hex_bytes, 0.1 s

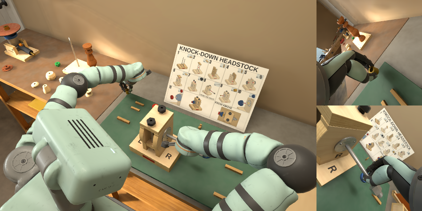R 94 759 486, 1 100 -1, 33 1 94, 7, tips 14 33 103, 18 54 106, 4 51 106. L -183 834 875, 0 100 0, 77 0 -64, 15, tips 13 -26 104, 20 -54 105, 5 -52 106. Base. Camera 908, -2 74 68, 100 3 0

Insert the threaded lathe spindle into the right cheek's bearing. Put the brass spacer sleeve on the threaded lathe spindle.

834808801800800800FFF800800800800800800800800800800800800800800800FFF800800800800800800800800800800800800
